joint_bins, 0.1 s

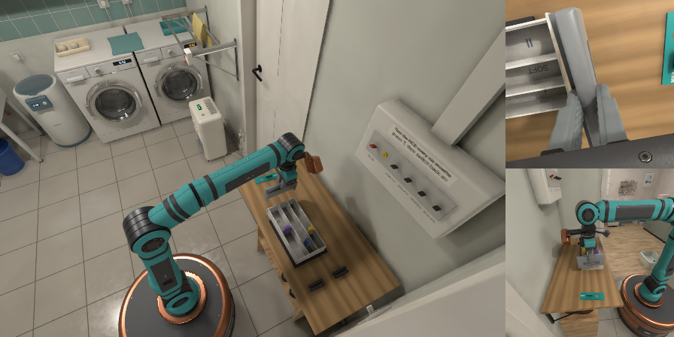R joints 13 2 87 1 95 5, 642 -131 145, -6 2 -100, 31 95 0, 15. Camera 119 -498 1066, 43 44 -79, 71 -71 -1

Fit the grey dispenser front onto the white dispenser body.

128 128 129 128 128 128 0
